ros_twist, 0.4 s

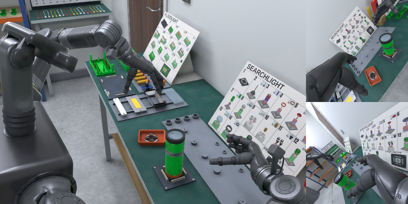R 525 -177 987, -40 88 -25, 91 42 1, 96, tips 15 -12 123, 21 106 124, 4 107 125, -13 107 122, -28 104 102. L 464 162 1032, 0 0 -100, -86 51 0, 96, tips 15 12 123, 21 -106 124, 4 -106 126, -13 -106 121, -28 -104 102. Base. Camera 33 -611 1533, 44 72 -53, 85 -52 0

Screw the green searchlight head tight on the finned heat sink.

finished: true
